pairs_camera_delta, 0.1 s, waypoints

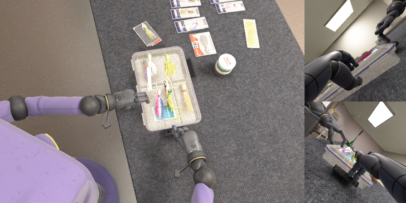R 109 124 980, -16 -18 97, -15 -97 -21, 0, tips 44 84 67, 26 41 107, 7 41 107. L -44 4 1015, 58 8 81, -75 43 50, 27, tips 17 -25 105, 26 -67 107, 7 -67 107. Camera 1000, 6 -34 -94

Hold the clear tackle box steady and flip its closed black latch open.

R: position x=+4 y=+6 z=-42 rotation rx=+0.0 ry=+0.0 rz=-0.1 thumb thumb_x=+0 thumb_y=+0 thumb_z=+0 index index_x=+0 index_y=-1 index_z=-1 middle middle_x=+0 middle_y=-1 middle_z=-1 | L: position x=-16 y=-8 z=-35 rotation rx=-1.1 ry=-0.9 rz=-0.3 grip=+30 thumb thumb_x=+0 thumb_y=+21 thumb_z=+1 index index_x=+0 index_y=-13 index_z=+0 middle middle_x=+0 middle_y=-13 middle_z=+0
